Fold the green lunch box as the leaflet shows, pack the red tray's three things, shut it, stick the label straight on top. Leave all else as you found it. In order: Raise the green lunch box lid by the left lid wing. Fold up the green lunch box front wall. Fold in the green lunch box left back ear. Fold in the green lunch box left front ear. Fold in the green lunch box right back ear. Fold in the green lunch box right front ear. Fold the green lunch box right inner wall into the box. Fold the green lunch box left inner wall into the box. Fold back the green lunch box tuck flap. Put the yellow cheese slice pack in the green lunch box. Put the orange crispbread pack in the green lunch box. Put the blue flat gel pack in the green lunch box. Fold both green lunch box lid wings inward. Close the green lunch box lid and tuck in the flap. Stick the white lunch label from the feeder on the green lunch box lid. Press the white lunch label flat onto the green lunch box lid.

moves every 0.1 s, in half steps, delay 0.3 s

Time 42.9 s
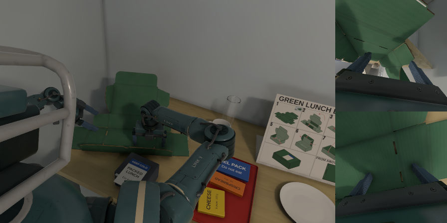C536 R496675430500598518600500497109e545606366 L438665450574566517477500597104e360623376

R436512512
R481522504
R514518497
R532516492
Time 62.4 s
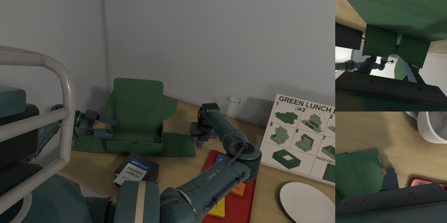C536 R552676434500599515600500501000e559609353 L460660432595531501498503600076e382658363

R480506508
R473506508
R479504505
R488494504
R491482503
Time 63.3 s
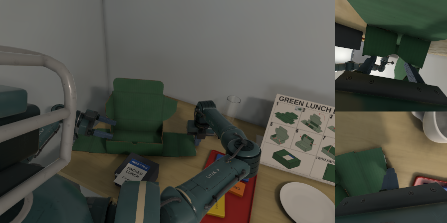C536 R548673434501599514600499500000e559607354 L460660432595531501498503600076e382658363

R465470505499498509500
R462474506499500509500
R472486505
R484500506
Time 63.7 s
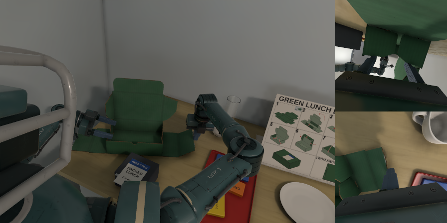C536 R545666434497599514600503501000e559604353 L460660432595531501498503600076e382658363

hold
hold
R524512504499510504500
R550522505498522506500
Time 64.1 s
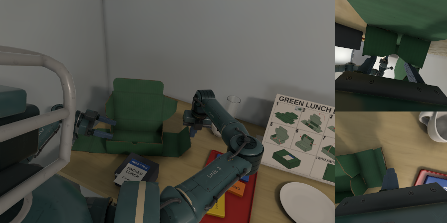C536 R541662434494599514600506501000e559603353 L460660432595531501498503600076e382658363

R551546503498524503500
R532562502498518503500
R501548498497512508500
R473516496499506512510 L496546502503500509513
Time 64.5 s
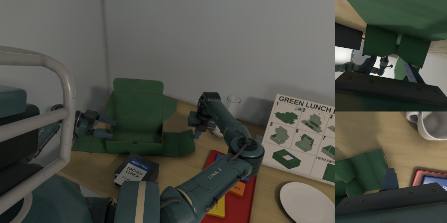C536 R547665434493599514599508491000e559604353 L460660432595531501498503600076e382658363

R467484499502502518500
R466462504502500523522 L499542502
R451454505504500527500 L497544501502500508500
R442456507507500529519 L496544499
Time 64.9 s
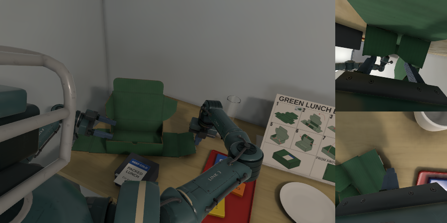C536 R547672433488598514597514483002e560608352 L460660432595531501498502600078e382658363

R451458505509504533500e516494480 L496542499
R452462504511504537518 Le504508493
R447472507514504536500
R437480511515502535518
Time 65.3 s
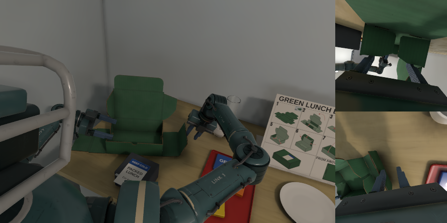C536 R537660433466592520591538483034e563606348 L460660432595531502498501600087e382657363

R426490513518500531500
R423502513518500524512
R420512511513496513500e498506503
R421518509509492501486
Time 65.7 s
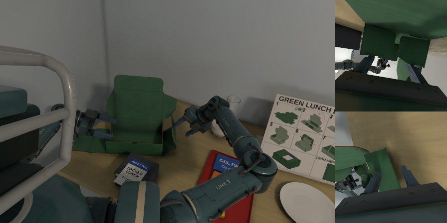C536 R526654434446579529580559487060e565608344 L460660432595531502498501600087e382658363

R434526508508490481500
R457532507506490463488
R477528506504492459500
R491528503500496461494
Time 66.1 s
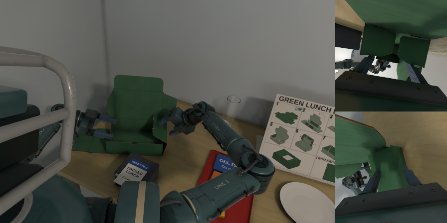C536 R509656435440573534576565496058e565610345 L460660432595531502498501600087e382658363

R495534504498500467500
R498538503497500472491
R501540503498498474500
R498540503497498476490
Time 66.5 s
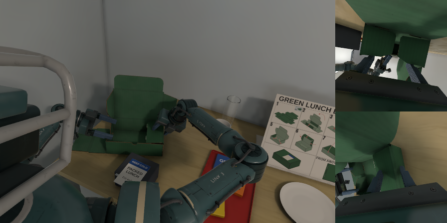C536 R506661435465587535593537500046e560606351 L460660432595531502498501600087e382658363

R502538504497500476490
R502534501498500474490
R504528501497498476488
R504520501498498482482
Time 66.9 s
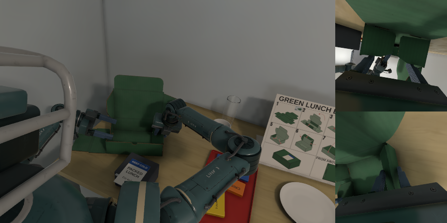C536 R507666436481592535598520500031e558605354 L460660432595531502498501600087e382658363

R509520501497500486500
R509522501497500491500
R506520502
R503518502
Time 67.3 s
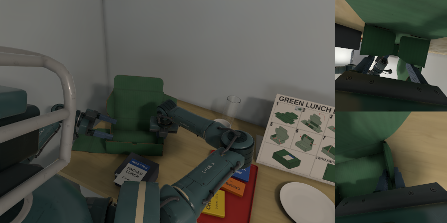C536 R509669436497593535600503500015e555603358 L460660432595531502498501600087e383658363

hold
hold
hold
hold
